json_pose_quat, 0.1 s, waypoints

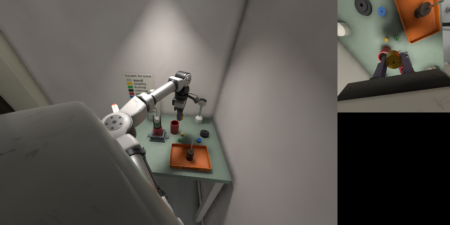R 646 401 1080, 0 1 -100, -88 -48 0, 37. Base. Head 46 35. Camera 231 64 1479, 57 59 -57, 72 -69 0
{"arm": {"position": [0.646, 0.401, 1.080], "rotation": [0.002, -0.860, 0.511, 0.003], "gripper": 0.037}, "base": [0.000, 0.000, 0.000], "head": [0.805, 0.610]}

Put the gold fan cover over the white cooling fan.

{"arm": {"position": [0.606, 0.447, 1.133], "rotation": [0.001, -0.885, 0.466, 0.005], "gripper": 0.031}, "head": [0.800, 0.612]}
